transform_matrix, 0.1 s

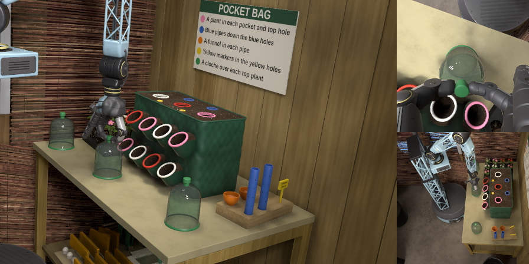R 364 -292 136, 0 0 -100, 11 99 0, 18, tips 0 -23 157, 30 103 173, 0 18 160, -30 103 173. Camera -953 -1412 682, 84 47 -27, 52 -85 11
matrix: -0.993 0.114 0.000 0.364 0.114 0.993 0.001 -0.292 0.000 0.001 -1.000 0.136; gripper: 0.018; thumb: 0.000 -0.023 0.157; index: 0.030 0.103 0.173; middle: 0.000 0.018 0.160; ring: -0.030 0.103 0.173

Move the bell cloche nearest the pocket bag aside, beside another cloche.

matrix: -0.993 0.114 0.000 0.360 0.114 0.993 0.002 -0.299 0.000 0.002 -1.000 0.151; gripper: 0.004; thumb: 0.000 -0.017 0.154; index: 0.030 0.108 0.170; middle: 0.000 0.006 0.154; ring: -0.030 0.108 0.170
